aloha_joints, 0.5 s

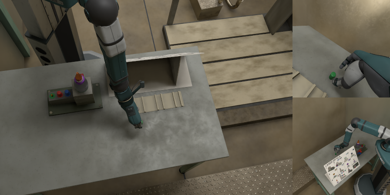R joints 37 76 94 -30 22, 526 -316 58, 20 14 -97, 58 -81 0, 23, tips 15 20 124, 15 73 125, 7 44 74. Torso joints 921. Base. Camera 605 -679 1296, -7 36 -93, 93 37 8
[0.643, 1.328, 1.645, -0.516, 0.391, 0.24, 0.015, 0.020, 0.124, 0.015, 0.073, 0.125, 0.007, 0.044, 0.074, 0.921, 0.000, 0.000, 0.000]

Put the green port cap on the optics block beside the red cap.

[0.624, 1.434, 1.537, -0.513, 0.395, 0.24, 0.015, 0.020, 0.124, 0.015, 0.073, 0.125, 0.007, 0.044, 0.074, 0.921, 0.000, 0.000, 0.000]
